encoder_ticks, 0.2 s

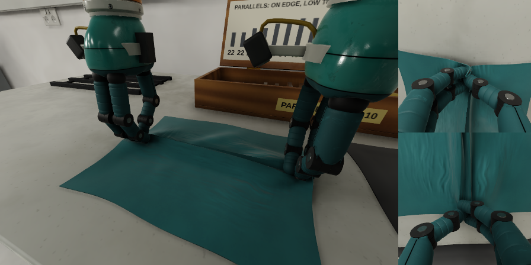R joints 102 42 -80 119 86 -83 99, 365 -22 27, 2 1 -100, 100 -1 2, 0, tips 0 -4 145, 12 -2 145, -12 6 147. L joints 129 72 -123 132 -86 55 77, 361 205 26, -1 0 -100, 100 0 -1, 0, tips 0 8 145, 12 -4 146, -12 -3 147. Torso joints 440. Base. Head 22 30. Camera 188 34 154, 80 32 -50, 37 -93 0
3207,2527,1140,3399,3024,1107,3176,0,0,-4,145,12,-2,145,-12,6,147,3517,2864,648,3548,1069,2672,2923,0,0,8,145,12,-4,146,-12,-3,147,440,0,0,2048,2298,2388

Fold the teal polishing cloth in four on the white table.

3226,2534,1145,3403,3049,1104,3175,0,0,11,136,12,-10,140,-12,-7,141,3536,2879,656,3554,1097,2691,2909,0,0,-9,137,12,8,140,-12,11,140,442,0,0,2048,2298,2388
